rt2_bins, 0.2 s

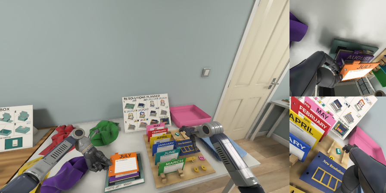R 523 -397 75, 0 0 -100, 100 0 0, 96, tips 15 -36 106, 21 130 107, 4 130 108, -12 131 105, -30 123 86. L 474 96 77, -57 -82 -6, 3 -9 100, 0, tips 15 -39 124, 24 -53 126, 7 -54 125, -10 -43 55, -22 -42 51. Base. Head -12 24. Camera 124 -20 615, 89 -19 -41, -21 -98 0

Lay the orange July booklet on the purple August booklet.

0 128 128 128 128 128 128 0 128 128 128 128 128 128 128 128 128 128 128 128 128 128 128 128 128 124 137 128 128 255 128 128 128 128 128 128 128 128 128 128 128 128 128 128 128 128 128 128 128 128
